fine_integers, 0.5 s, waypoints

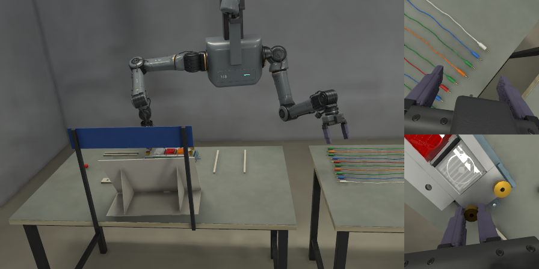R 209 -535 69, 0 1 -100, 77 -64 -1, 23. L 553 435 187, 39 15 -91, 34 -94 0, 94. Base. Camera 2117 -220 958, -91 0 -40, 3 100 -7
20930,-53482,6873,-28349,-13371,-36,2260,55337,43475,18690,-29494,-5232,-6489,9400,0,0,0

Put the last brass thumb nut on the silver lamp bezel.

20924,-53481,6619,-28352,-13374,-41,1489,55338,43468,18689,-29495,-5232,-6490,9400,-6,10,-1
